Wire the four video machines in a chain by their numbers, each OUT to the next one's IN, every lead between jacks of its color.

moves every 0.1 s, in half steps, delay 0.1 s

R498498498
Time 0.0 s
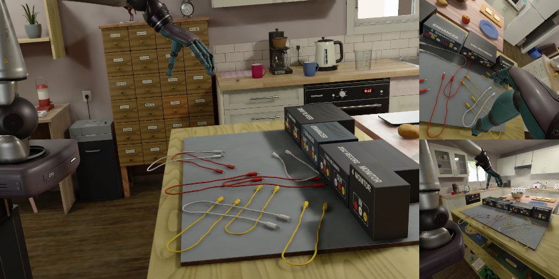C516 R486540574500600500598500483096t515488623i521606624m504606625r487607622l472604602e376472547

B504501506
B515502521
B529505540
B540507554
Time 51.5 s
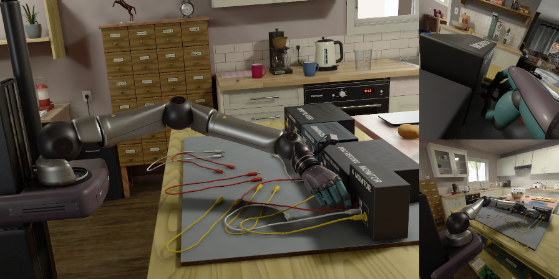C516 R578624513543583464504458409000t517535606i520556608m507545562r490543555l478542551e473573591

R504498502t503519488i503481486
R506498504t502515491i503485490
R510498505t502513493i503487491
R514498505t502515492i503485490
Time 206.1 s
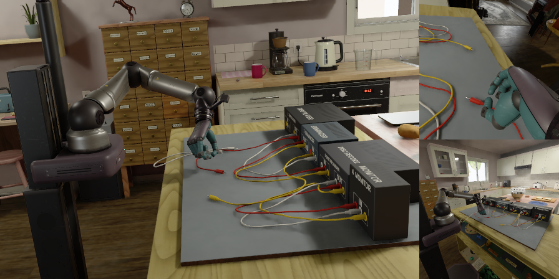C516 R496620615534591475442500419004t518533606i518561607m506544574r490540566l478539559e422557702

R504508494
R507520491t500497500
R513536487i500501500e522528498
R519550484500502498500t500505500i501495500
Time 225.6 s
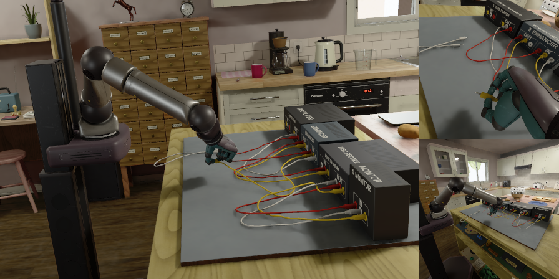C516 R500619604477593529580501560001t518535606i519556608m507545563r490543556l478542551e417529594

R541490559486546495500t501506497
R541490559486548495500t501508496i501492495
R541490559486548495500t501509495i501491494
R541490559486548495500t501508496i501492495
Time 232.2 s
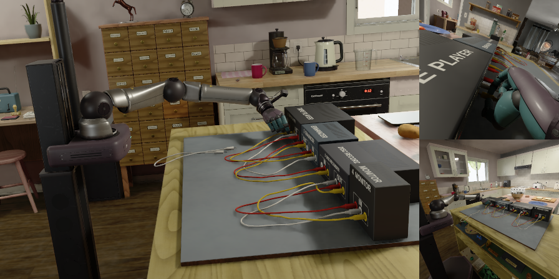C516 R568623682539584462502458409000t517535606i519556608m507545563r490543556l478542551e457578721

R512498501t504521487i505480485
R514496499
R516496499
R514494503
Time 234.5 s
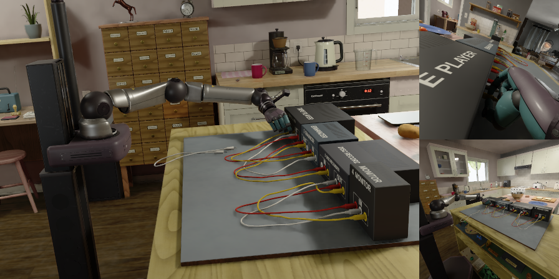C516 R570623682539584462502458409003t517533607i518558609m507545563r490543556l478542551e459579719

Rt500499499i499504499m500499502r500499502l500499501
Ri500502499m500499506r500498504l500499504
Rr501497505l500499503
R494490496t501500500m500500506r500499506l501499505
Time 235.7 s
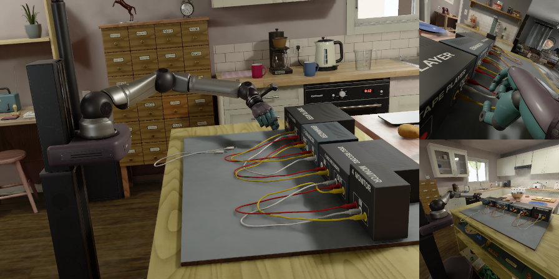C516 R552617680538587468505464407011t518529606i518566608m507544574r490540566l479540559e440563734

R378506476525494510500e416414527
R378506474525492510500
R378506474527492510500
R378506474527492512500
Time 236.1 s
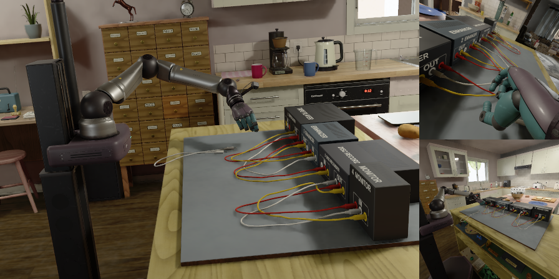C516 R532618676534592483510478403011t518529606i518566608m507544574r490540566l478539560e427548736

R380506475525492512500
R392506478523492510500
R408506481519494509500
R431504485515496507500
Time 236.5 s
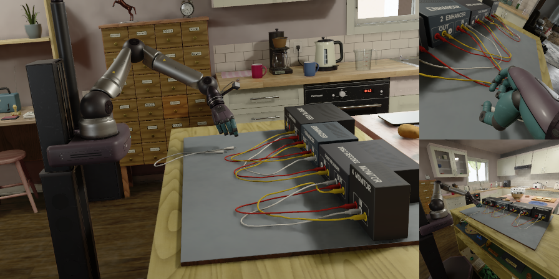C516 R513619673529596498516493402011t518529606i518566608m507544574r490540566l478539560e417532731

R449502488511496507500
R469500492
R484500495
hold
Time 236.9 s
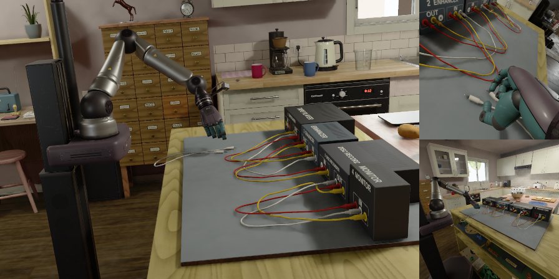C516 R505620671525597504519500402011t518529606i518566608m507544574r490540566l478539560e414526728

hold
hold
R504508498
R510518499
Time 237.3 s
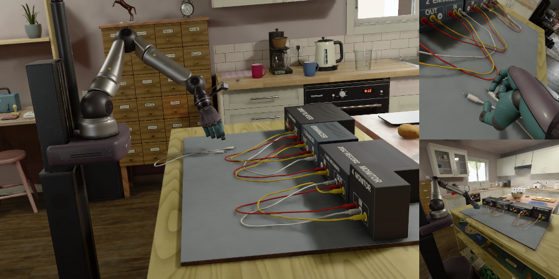C516 R504620671525597504519500402011t518529606i518566608m507544574r490540566l478539560e415526728

R518536501502500500500
R524548502t500505500i500495500
R524554502
R520550500i501495500
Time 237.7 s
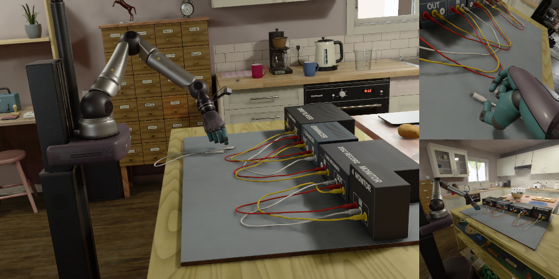C516 R508627672525597505518500402006t518532606i518562608m507544574r490540566l478539560e421531729

R512536501i501495500
R504522500t500501500i501495500
Rt500501500i500495500
Rt500498500i500499500
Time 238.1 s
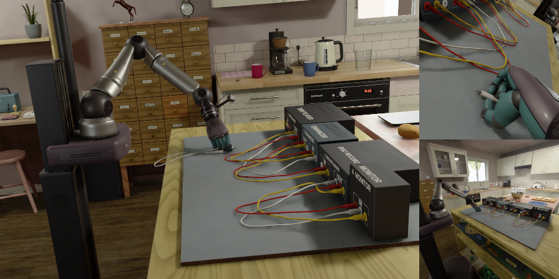C516 R510632672525597505518500402002t518534606i519557608m507544574r490540566l478539560e424534730

Rt501504498i501495497m500500499r500500498l501500499
Rt501511495i502490494m500500497r500500497l501500497
Rt501515492i502487492r500500497
Rt501513493m500500497r500500497l501501497
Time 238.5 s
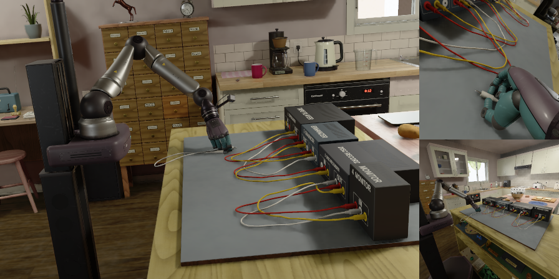C516 R510632672525597505518500402000t518535605i520556607m507544571r490540563l479539557e424534730

Rt502514493i502486493m500500497r500500497l501501497
Rt501513494i500488493m500500497r500500497
R500498496t502514493i501486492m500500497r500500497l500500498
R498494498m500500497r500501497l500500498
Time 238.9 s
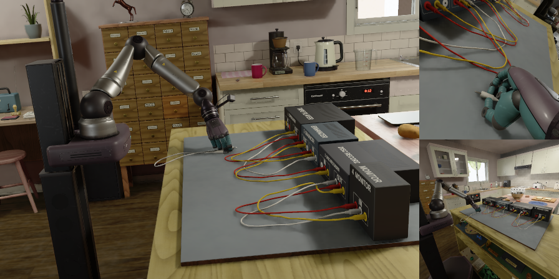C516 R510632672525597505519500402000t517535606i520556607m507544568r490540560l479540554e424534730

R498486498m500500497l500500498
R498472498t502511494i502489494m500500497r500501498l500501498
R498458498t502507496i501493496m500500497r499501498
R500446498t501506497i501494497m500501498
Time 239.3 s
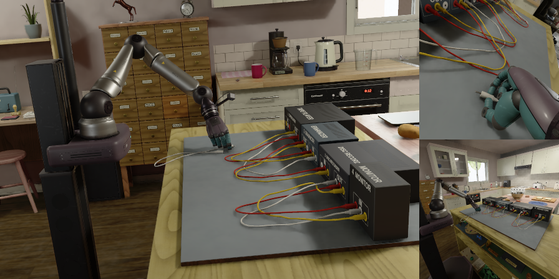C516 R510629672525597505519500402000t518535606i519556608m507544564r490541557l479541552e422532730

R498444498r500501499l500501499
R500450496r500501499
R498464498
hold
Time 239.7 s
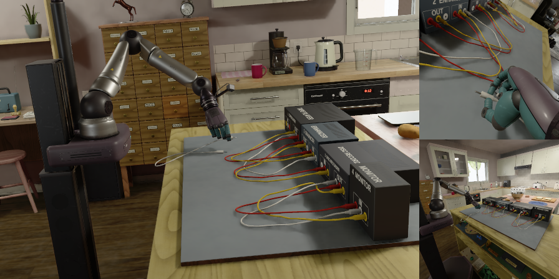C516 R510620672525597505519500402001t518535606i519556608m507545563r490542556l478542551e419527728

R498490498
hold
hold
hold
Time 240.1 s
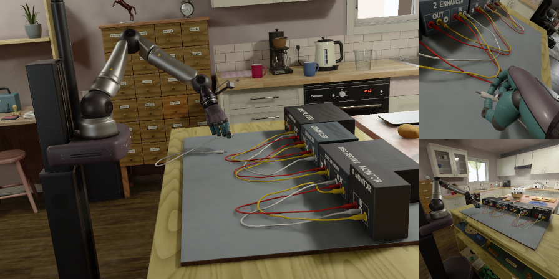C516 R510619672525597505519500402001t518535606i519556608m507545563r490542556l478542551e418527728

R509498489502502500500
R520496478
R539494461506504502500
R552492448508506501500
R567490434510508501500
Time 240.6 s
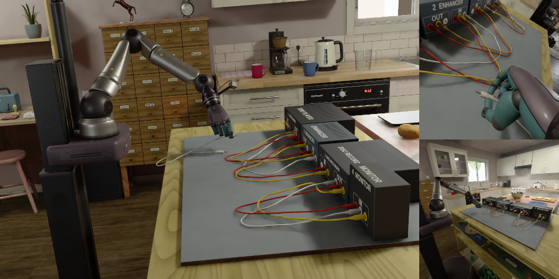C516 R514619669525597506517502401001t518535606i519556608m507545563r490542556l478542551e425526724

R578488424510508501500
R584488417512508501500
R588486415512510501500
R587486413512510501500t502508496i502492495r500501500
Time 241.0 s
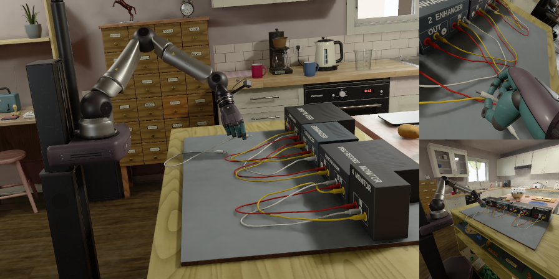C516 R528617657524596511512508401001t517535606i519556608m507545563r490542556l478542551e441526713

R588486415512510499500t501506497i501494496
R588486415512510499500t501508496i501492495
R588488415512510499500t501509496i501491495
R584500421510508499500t501511495i502490494
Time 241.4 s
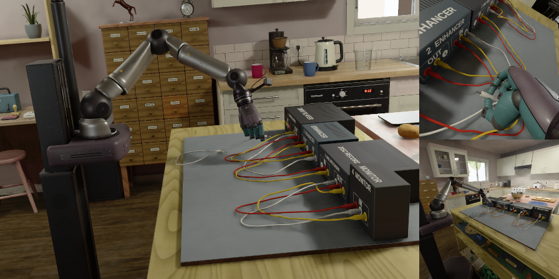C516 R543615644524596516506515401000t518535606i519556608m507545563r490543556l478542551e455530700

R579516430510506499500t502512494i503488493
R562534449508504499500t502514493i503487492
R546544468t502514492
R525542486502502500500
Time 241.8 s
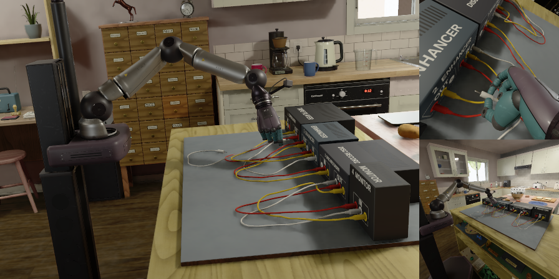C516 R556618633524595520502520402000t518535606i519555608m507545563r490543556l478542551e466538688

R514532495t502510495i502490494
R504518500t501506498i501494497
hold
Rt501506497
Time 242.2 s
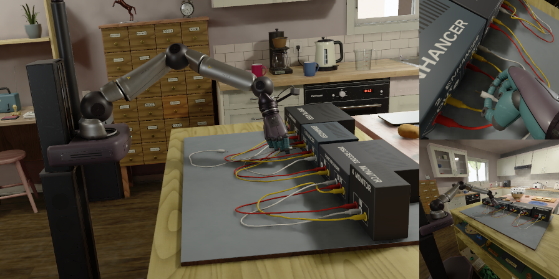C516 R559624632524595521502521402000t518535606i519556608m507545563r490543556l478542551e468542687

hold
hold
R506498500
R512498499500498502500
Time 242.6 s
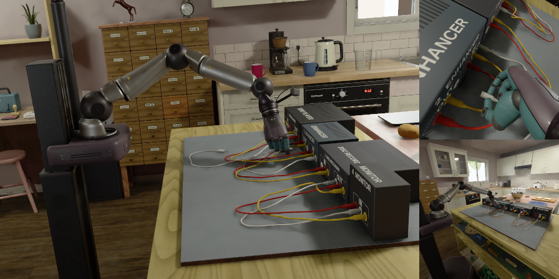C516 R559624633524595521502521402001t518535606i519556608m507545563r490543556l478542551e468542687

R518498499
R518498499500498502500
R518498501500498502500
R518498503
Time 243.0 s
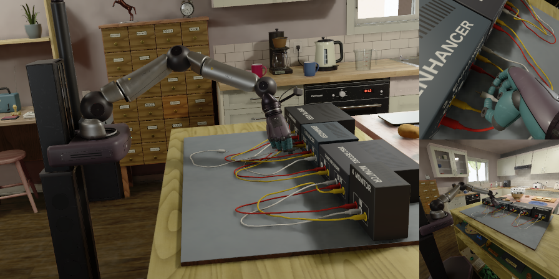C516 R562624633523595521502521402001t518535606i519556608m507545563r490543556l478542551e470544685

R518498501
R518500499
R518498499
R518498501
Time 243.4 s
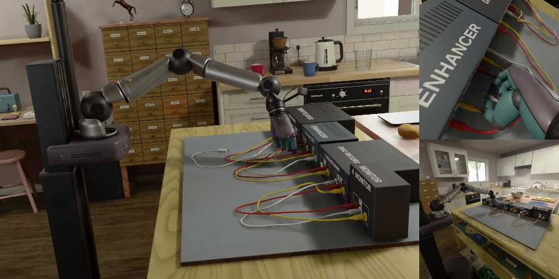C516 R565624633522595521503521402001t518535606i519556608m507545563r490543556l478542551e472547683

R516498501
R516498499
R514498499
R512498501
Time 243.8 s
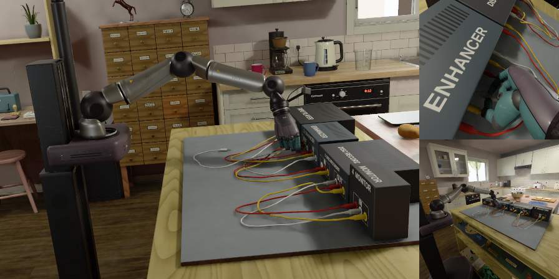C516 R569624633522595521503521402001t518535606i519556608m507545563r490543556l478542551e473549681

R508498501
hold
Rt501508496i501492495
Rt502509495i502491494
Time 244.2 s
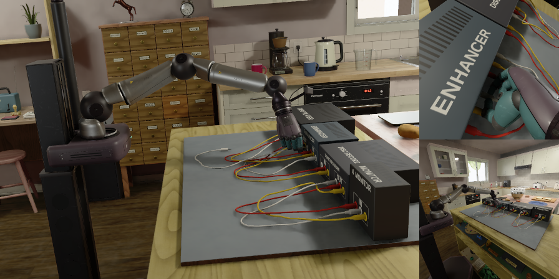C516 R570624633522595521503521402001t517535606i519556608m507545563r490543556l478542551e473550681

Rt502511495i502489494
Rt502512494i502488493
R502498500t503518489i504483488
R506496502t503520488i503481486
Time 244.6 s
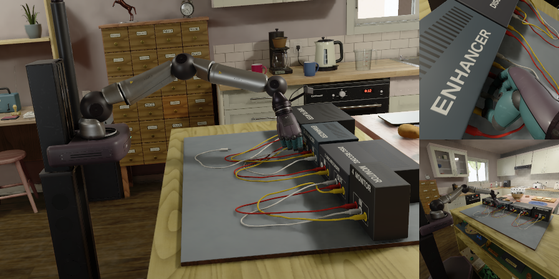C516 R570624633522595521503521402000t517535606i521556608m507545563r490543556l478542551e473550681

R510494503t504521487i503480485
R512494505i504480486
R512494503
R516494503500498500500
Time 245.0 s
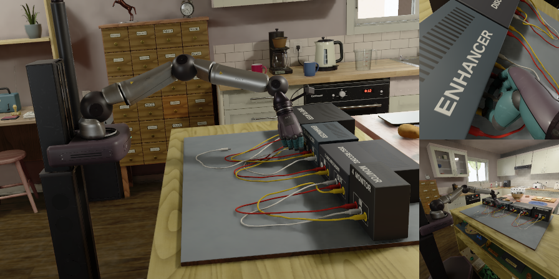C516 R571624634522595521502521402000t517536605i519556608m507545563r490543556l478542551e474552679

R516494503
R516492505
R515492507
R515494509
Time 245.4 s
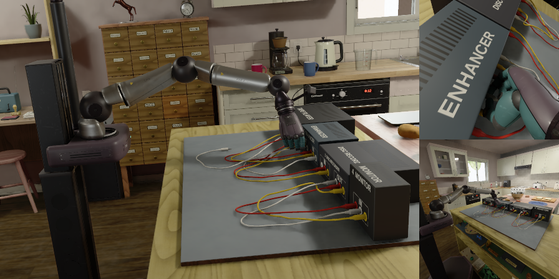C516 R572623634521595521502521402000t515536605i519556608m507545563r490543556l478542551e475553678

R513496509
R513498507
hold
R512496505
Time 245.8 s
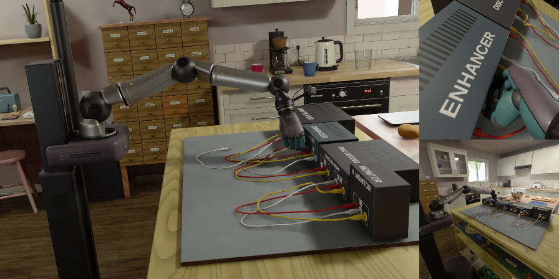C516 R572623634521595521502521402000t515536605i519556608m507545563r490543556l478542551e475553678

R508496503
R498496498
R494496498
hold
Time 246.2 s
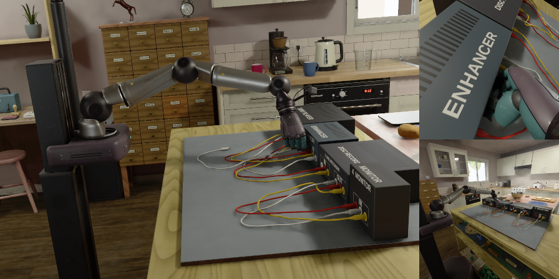C516 R573624634522595521503521402000t516536605i519556608m507545563r490543556l478542551e475553678

hold
Rt504520487
hold
hold
Rt501511494i502489493
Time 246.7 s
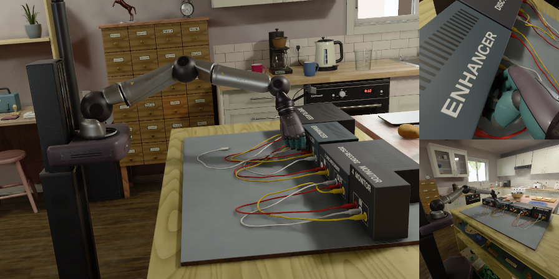C516 R572624634522595521503521402000t517536606i519556608m507545563r490543556l478542551e475552679

Rt501500500i500499500
Rt500498500i499502500
Rt500495501i497503499
Rt500495500i498506499m500499503r500499502l500499501
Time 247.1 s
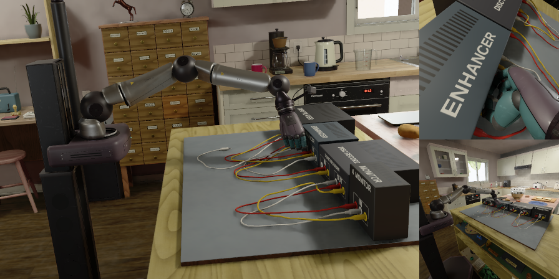C516 R572623634522595521503521402003t517534606i519559609m507545563r490543556l478542551e475552679

Rm500499507r500500504l500498505
Rt501500500i498505499m500498507r500499504l500499504
R496500496i499504499m500500506r500497504l501498504
R494496496m499500505r500498504l501499504
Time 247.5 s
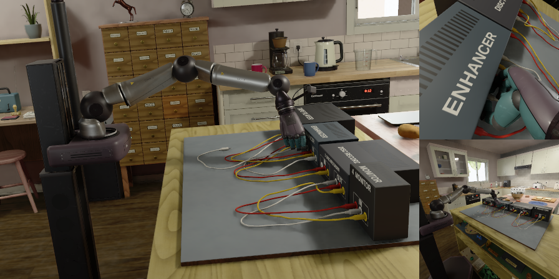C516 R572623634522595521504521402006t518531606i518562607m507543570r490541561l478540555e475552679

R492488495i499503501r500499505l501499504
R479478494t499497500i498506501
R461466495i498506501m500500501
R436464507500500498500t500497500i500502500r500500501
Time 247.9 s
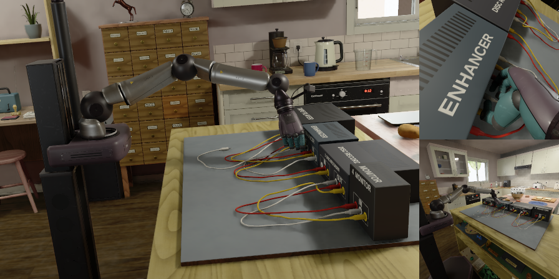C516 R570621633522595521503521402011t517529606i517568608m506543574r490540565l479539559e473549680

R412472523498498496500i500498500e444426577
R393484543493498492500e429424596
R386494555491496491500i500498500e418430603
R383500563489496491500
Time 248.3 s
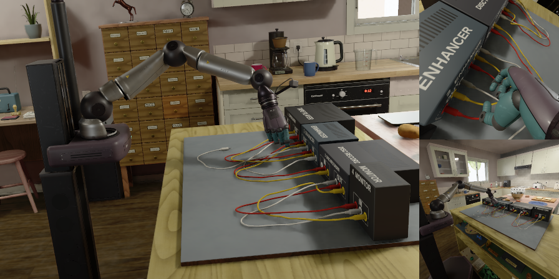C516 R554617639525595519505518402012t517528606i517567608m506543574r490540566l479539559e462535694

R383504565489496491500
R383508569489496491500
R385508569491496489500
R385506569491496489500
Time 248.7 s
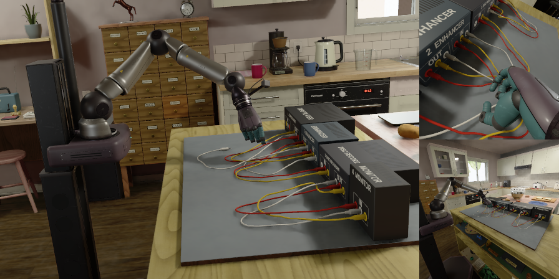C516 R535618650531594514509512401012t517528606i517566608m506543574r490540566l479539559e445527709

R385506567491496489500
R385506567489496489500
R385508567489494489500
R393506565491494491500
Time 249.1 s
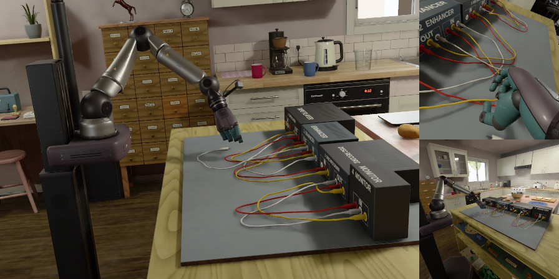C516 R516619661537592509512505401012t517528606i517566608m506543574r490540566l479539559e426525722

R406506556493496491500
R425504544495496492500
R444504533496498494500
R464500521
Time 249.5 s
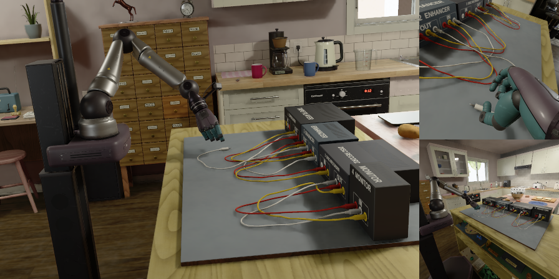C516 R502620669542591507515501401012t517528606i517566608m506543574r490540566l479539559e410527730

R479500510
hold
hold
hold
